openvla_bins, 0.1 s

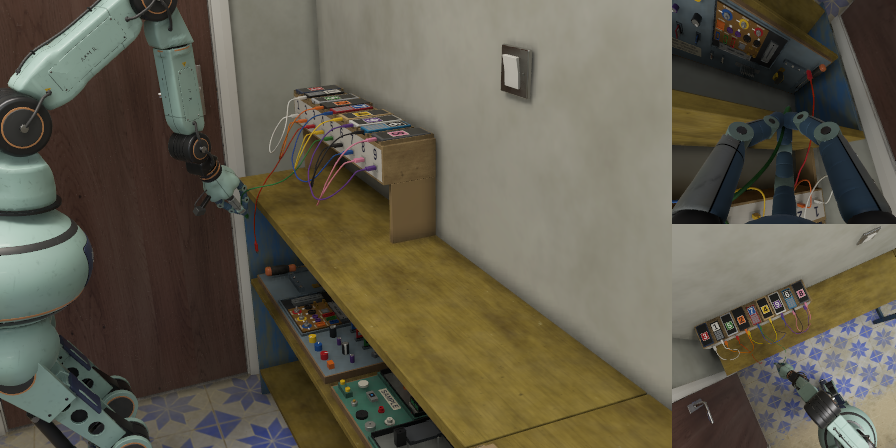R -241 -39 1937, 38 55 74, -45 -59 67, 0, tips 0 -7 148, 6 3 147, -8 5 149. Base. Camera 1460, -5 -93 -37

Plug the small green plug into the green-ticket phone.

126 120 128 137 136 135 1 128 128 128 128 128 128 128 128 128 128 128 128
